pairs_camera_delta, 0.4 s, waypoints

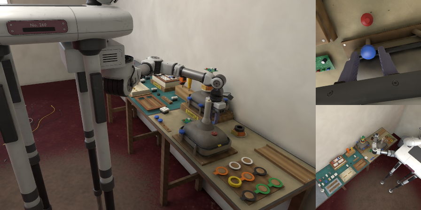R 301 84 1227, -3 91 41, 46 38 -80, 38. Base. Camera 1470, 2 -90 -43

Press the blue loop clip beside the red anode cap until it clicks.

position x=-1 y=-3 z=-1 rotation rx=+0.0 ry=+0.0 rz=+0.1 grip=-38 | base forward=+0 left=+0 turn_left=+0.0
